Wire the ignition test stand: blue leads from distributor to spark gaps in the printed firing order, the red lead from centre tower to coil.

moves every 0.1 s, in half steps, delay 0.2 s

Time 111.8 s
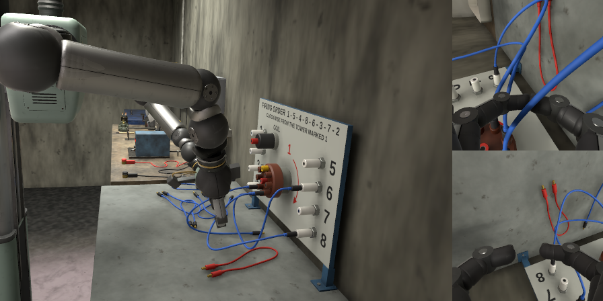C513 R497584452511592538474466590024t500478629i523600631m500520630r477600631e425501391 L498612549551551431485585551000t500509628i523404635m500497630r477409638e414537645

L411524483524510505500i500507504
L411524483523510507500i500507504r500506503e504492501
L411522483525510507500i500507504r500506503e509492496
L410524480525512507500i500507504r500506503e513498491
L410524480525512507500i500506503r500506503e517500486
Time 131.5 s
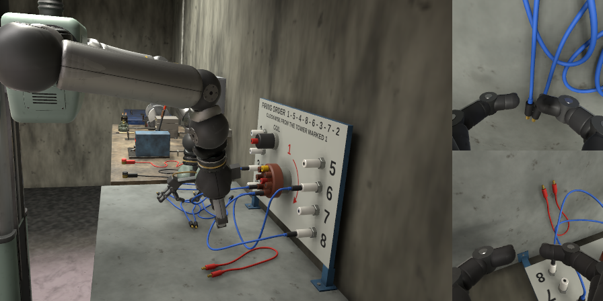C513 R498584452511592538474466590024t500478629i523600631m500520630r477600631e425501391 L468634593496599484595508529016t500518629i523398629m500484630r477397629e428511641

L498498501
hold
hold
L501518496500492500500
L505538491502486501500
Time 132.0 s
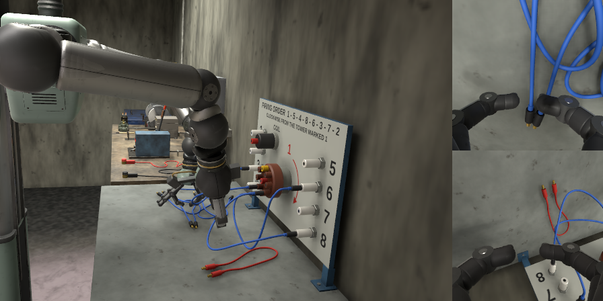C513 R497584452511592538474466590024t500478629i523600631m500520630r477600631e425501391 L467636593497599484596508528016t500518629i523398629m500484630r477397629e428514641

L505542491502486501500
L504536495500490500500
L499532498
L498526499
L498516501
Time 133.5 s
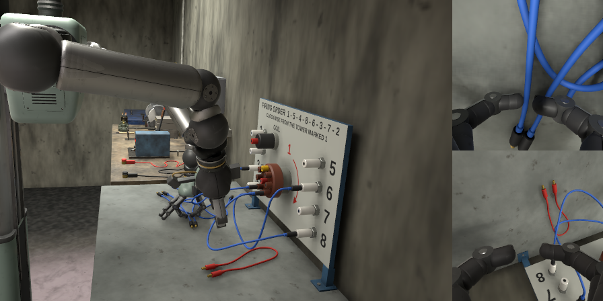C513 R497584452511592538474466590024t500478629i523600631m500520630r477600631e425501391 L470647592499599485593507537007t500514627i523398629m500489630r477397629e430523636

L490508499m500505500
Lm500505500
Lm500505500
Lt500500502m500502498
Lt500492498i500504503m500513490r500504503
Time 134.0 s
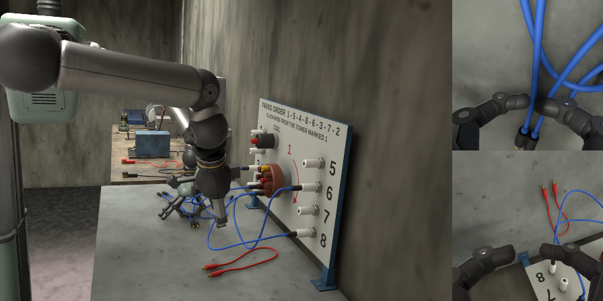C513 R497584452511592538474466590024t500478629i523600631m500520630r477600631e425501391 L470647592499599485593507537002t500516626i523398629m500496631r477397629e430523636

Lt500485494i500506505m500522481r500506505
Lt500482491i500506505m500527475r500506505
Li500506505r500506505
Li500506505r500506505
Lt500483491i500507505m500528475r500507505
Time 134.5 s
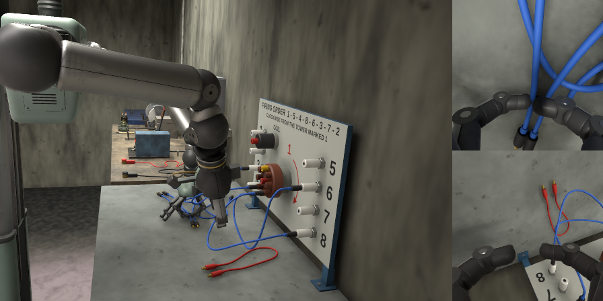C513 R497584452511592538474466590024t500478629i523600631m500520630r477600631e425501391 L470648592499599485593507537000t500514626i523403634m500496630r477403634e430523636

Li500507504r500507504
Lt500482490i500507504r500506504
Li500507504m500528474r500507504
Li500507504m500529474r500507504
L492504500r500504502
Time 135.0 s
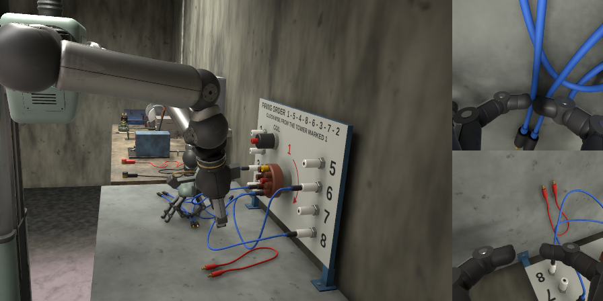C513 R497584452511592538474466590024t500478629i523600631m500520630r477600631e425501391 L470647592498599485593507537000t500514626i523408637m500496631r477413641e430523636

L492492500i500507504r500503501
L486484498t500481489i500507504m500529473r500503501
L476484495i500506504m500530472r500503501
L465490492i500506503m500530473r500504502e482504520
L455498489t500485491i500507503m500526478r500505502e477514521
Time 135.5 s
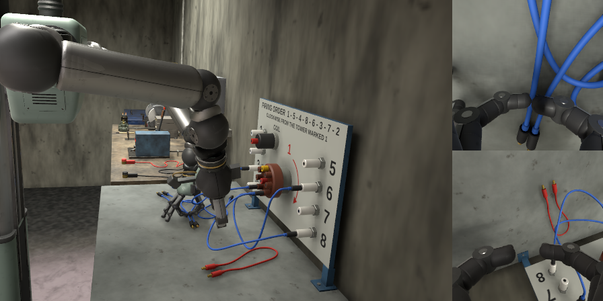C513 R498584452511592538474466590024t500478629i523600631m500520630r477600631e425501391 L468645591498599484593508537000t500513628i523415641m500496632r477420644e429522637

L449504489t500488494i500507503m500522483r500506503
L451504488t500490495i500506503m500518487r500504501
L451504488i500503501r500501500
L458504488t500489494i500500501m500520485r500498499
L467506493t500487493i500499500m500522482r500497499
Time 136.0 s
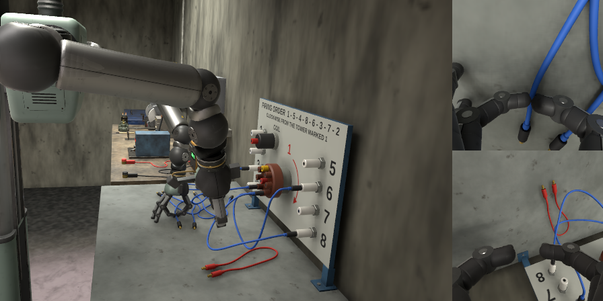C513 R497584452511592538474466590024t500478629i523600631m500520630r477600631e425501391 L456645588498599484593508537000t500513629i523424646m500496633r477426647e424523642

Lt500485491i500499500m500525479r500497499
L492504500t500484489m500528475
Lt500482488m500530473
Lt500480486m500532469
Lt500481487i500499500m500531470r500499499
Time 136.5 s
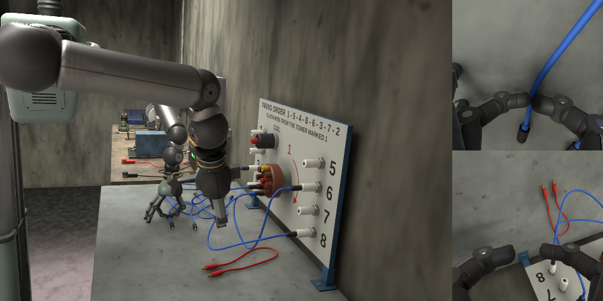C513 R497584452511592538474466590024t500478629i523600631m500520630r477600631e425501391 L451646586497599484593509537000t500513629i523422645m500496633r477423645e423524643

L496502501499498496500t500488491i500495498m500521480r500492496
Lt500500498i500489494m500500493r500486492
Lt500509501i500480487m500486497r500481489
Lt500510501i500482488m500484498r500485490
L499500502t500510501i500487490r500489492
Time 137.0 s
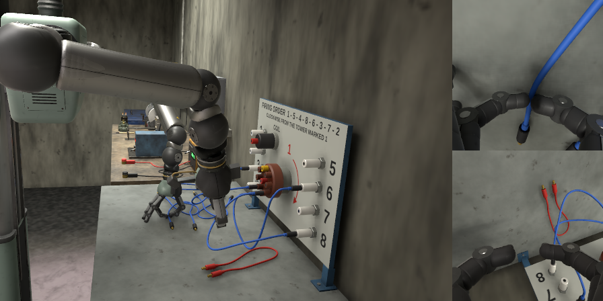C513 R497584452511592538474466590024t500478629i523600631m500520630r477600631e425501391 L451646586498599484592508537000t500512628i523417643m500495633r477416642e422524644

L499496502t500505500i500494495m500494500r500493494
L498482501t500501500m500498500
L499468498i500497497
L502464484i500499499
L506468471i500499499
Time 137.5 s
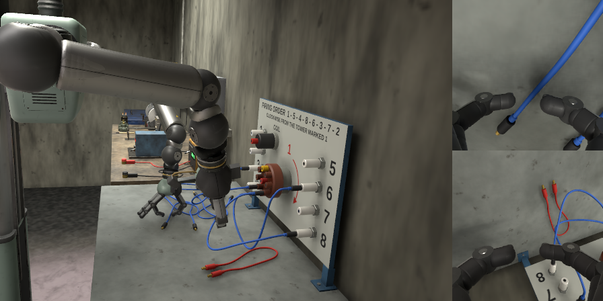C513 R497584452511592538474466590024t500478629i523600631m500520630r477600631e425501391 L451644586499599484592507538024t500522628i523398630m500480630r477398630e422524645

L507478469i500498498
L507486475
L501494488
hold
hold
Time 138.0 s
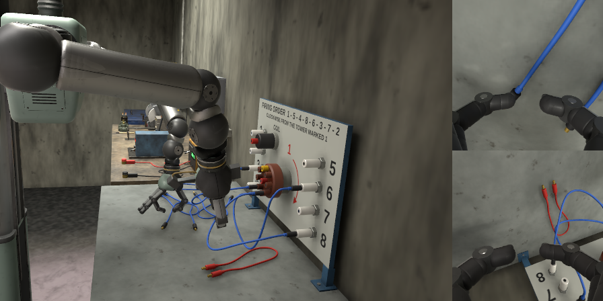C513 R498584451511592538474466590024t500478629i523600631m500520630r477600631e425501391 L453638579499599484592507538024t500522629i523399631m500480630r477398629e425521642

hold
L492490491492514500500
L488484482484530499500
L489484480476542497500e492488512
L489486480470550496500e492488512
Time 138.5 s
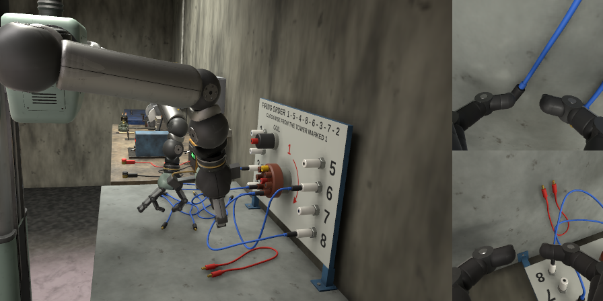C513 R497584452511592538474466590024t500478629i523600631m500520630r477600631e425501391 L452637578498598482594508533024t500521629i523399631m500480630r477398629e424521643

L489494487474542495500e493496509
L492502491481530494500
L495504496488514497500
L498500499496504499500
hold
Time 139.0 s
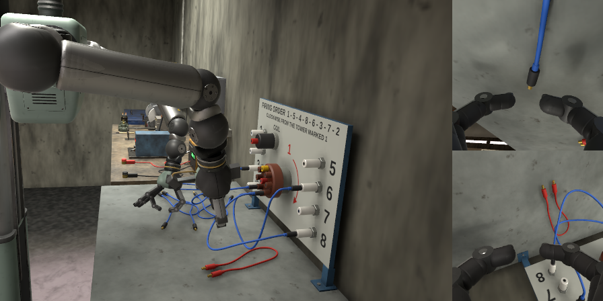C513 R497584452511592538474466590024t500478629i523600631m500520630r477600631e425501391 L450635573491592463600508494024t500521629i523399631m500480630r477397629e422519646

hold
L499516496500502500500
L501532490500506500500
L501538490500506500500
L500538492500504500500
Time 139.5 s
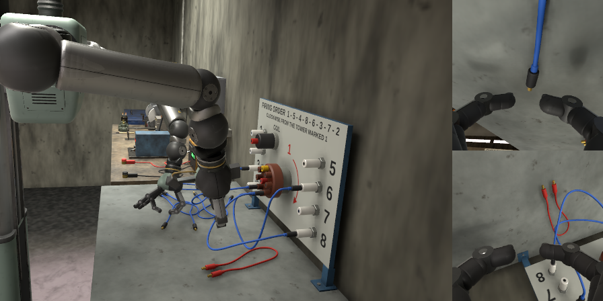C513 R497584452511592538474466590024t500478629i523600631m500520630r477600631e425501391 L450636572490592462599507491024t500521629i523399631m500480630r477397629e423520645

L499532496500502500500
L499524498500502500500
L498520501
L498520501
L498512501
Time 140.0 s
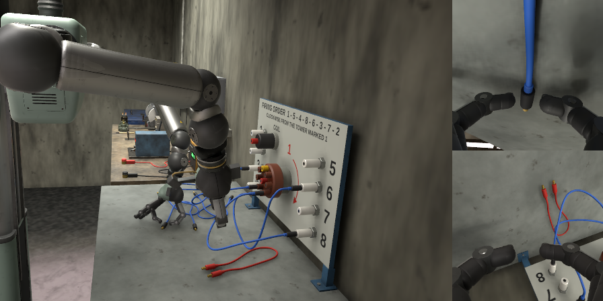C513 R497584452511592538474466590024t500478629i523600631m500520630r477600631e425501391 L451646570488592462599508487024t500521629i523399631m500480630r477397629e425526639

hold
Lt500502502i500498498
Lt500503503
Lt500501502m500501500
Lt500498502m500505500
Lt500497502i500499499
Lm500505500
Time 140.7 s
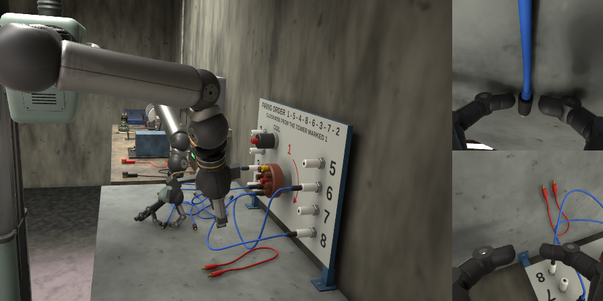C513 R497584452511592538474466590024t500478629i523600631m500520630r477600631e425501391 L451648570488592462599507487022t500520627i523399630m500480630r477397629e426528638

Lt500498502m500505500
Lt500498501m500505500
Lt500498501m500505500
Lt500502501m500501500
Lt500495498i500501500m500511493r500503503
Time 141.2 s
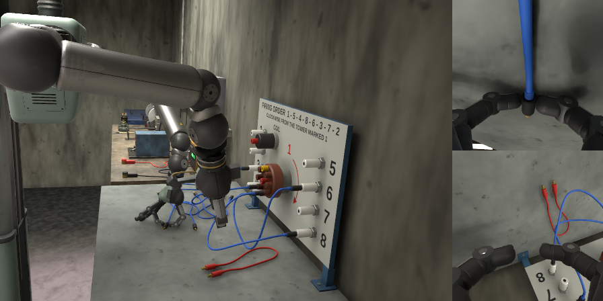C513 R497584452511592538474466590024t500478629i523600631m500520630r477600631e425501391 L452648570489592462599507487012t500517628i523399630m500487631r477397629e426528638

Lt500488494i500503503m500521485r500506505
Lt500483490i500506505m500526479r500506505
Li500508506m500524482r500506505
Lt500482490m500525482r500506505
Li500507505r500507505
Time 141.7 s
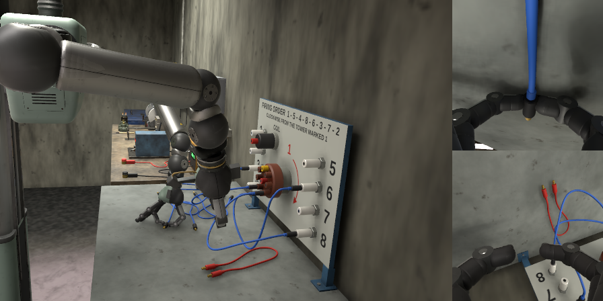C513 R497584452511592538474466590024t500478629i523600631m500520630r477600631e425501391 L451648570488592462599508487008t500516627i523400632m500490629r477403634e426528638

Lm500526481r500507505
L496500501r500506504
L496476499r500505503
L498446491t500483489i500506505
L501432459500496500500t500486491i500507504m500523484r500504502e513466499
